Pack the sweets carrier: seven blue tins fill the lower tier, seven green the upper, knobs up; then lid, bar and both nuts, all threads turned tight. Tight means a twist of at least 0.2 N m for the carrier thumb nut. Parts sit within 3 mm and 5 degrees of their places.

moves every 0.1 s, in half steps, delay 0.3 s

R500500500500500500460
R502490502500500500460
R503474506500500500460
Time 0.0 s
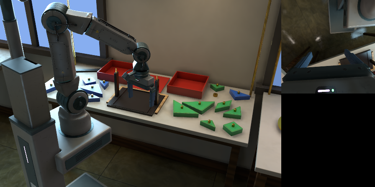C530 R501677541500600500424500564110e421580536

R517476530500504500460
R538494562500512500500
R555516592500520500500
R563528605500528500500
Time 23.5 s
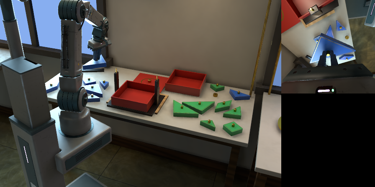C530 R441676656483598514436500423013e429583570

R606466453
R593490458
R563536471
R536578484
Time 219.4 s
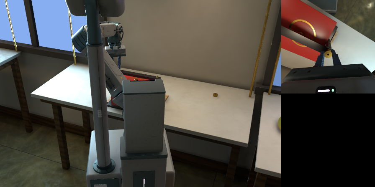C530 R467685643501600501401501486025e442610559

R498502500500604500500e469538507
R498502500500604500500
R498502500500604500500e475536507
R498502500500604500500
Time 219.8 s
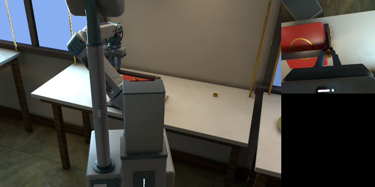C530 R467685643501600501413500550025e437616560

R498504500500604500500e477538510
R498504500500606500500
R498504500500606500500e481538510
R498504500500604500500
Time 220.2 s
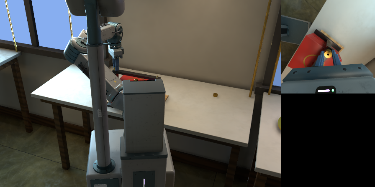C530 R467685643501600501474500596025e432624562

R498504500500604500500e485538510
R498504500500604500500
R498504500500604500500e487536509
R500504500500604500500
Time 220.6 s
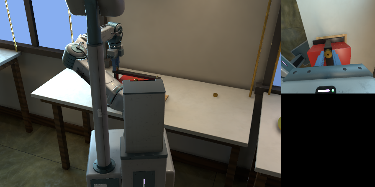C530 R467685643501600500550499587025e428632564

R500504500500598500500e491530509
R500504500500562500500
hold
hold
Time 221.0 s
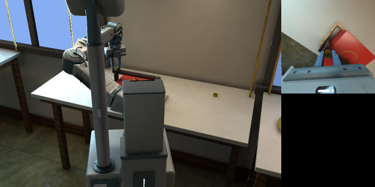C530 R467685643501600500596499527025e425639566

R498504500500500500500
hold
hold
R500500500500500500500
hold
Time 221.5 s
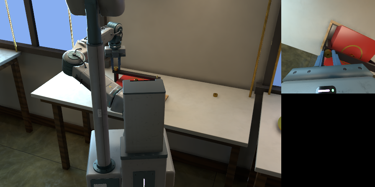C530 R467685643501600501600499508025e424641567

hold
hold
R500500500500500500500
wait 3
R500500500500490500510
R500502500500448500500
R500502500500404500500e507474493
R502502498500386500500
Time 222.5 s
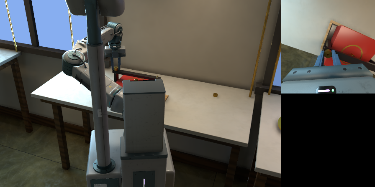C530 R467685643501600501600499507025e424641567

R502500500500384500500e513466491
R500498500500384500500
R500498500500382500500e515464492
R500498498500382500500
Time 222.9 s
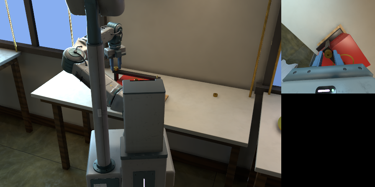C530 R467685643501600501579499561035e426636565

R500500500500384500500e519464492
R500500500500384500500
R502498500500382500500e525462493
R502498500500382500500
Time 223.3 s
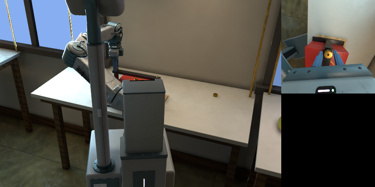C530 R467685643501600501503499600035e429628563

R500498500500384500500e529462495
R500498500500384500500
R500498500500384500500e533462495
R500500500500384500500
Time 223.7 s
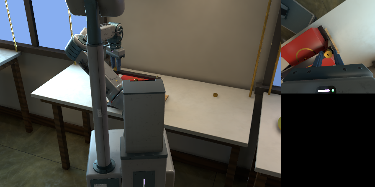C530 R467685643501600501425500566035e435619561

R500500500500384500500e536466498
R500498500500382500500
R502498500500382500500e538470498
R500498500500384500500
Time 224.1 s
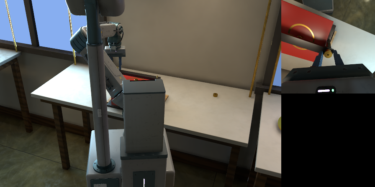C530 R467685643501600501401501484035e442611560

R500498500500384500500e538474500
R500498500500384500500
R502500500500384500500e536478502
R502500500500384500500
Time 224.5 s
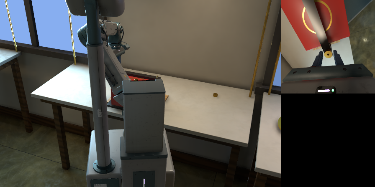C530 R467685643501600500449500414035e450604559

R500498500500392500500
R500498500500432500500
R500500500500476500500e502498500
hold
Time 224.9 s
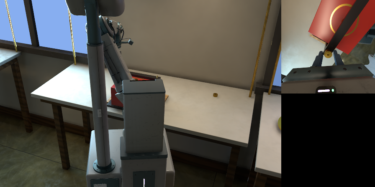C530 R467685643501600500534500406035e459599560

R500500500500500500500
hold
R500500500500508500480
R500500500500546500500
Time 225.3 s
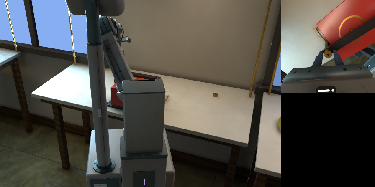C530 R467685643501600500561500420035e461598560

R500500498500586500500e472514497
R500500500500604500500
R500500500500608500500e464520496
R500500500500608500500
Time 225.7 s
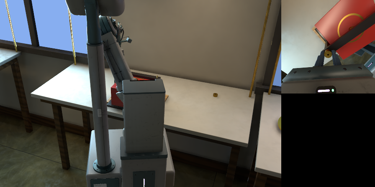C530 R467685643501600500549500413025e460598560

R500500500500608500500e462524498
R500500500500608500500
R500500500500608498500e460530500
R500500500500606500500
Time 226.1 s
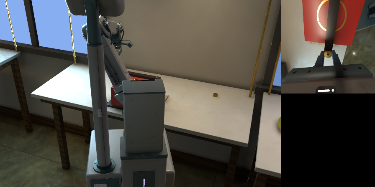C530 R467685643500600500472500404025e453602559

R500500500500606500500e464532502
R500500500500608500500
R500500500500608498500e463536504
R500502500500608498500
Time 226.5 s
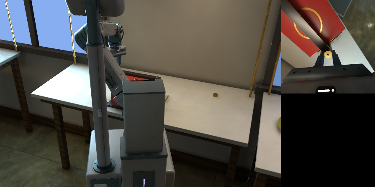C530 R467685643500600500411500454025e445608559

R500502500500608500500e469538507
R500502500500608500500
R500502500500608500500e473540509
R502502500500608500500
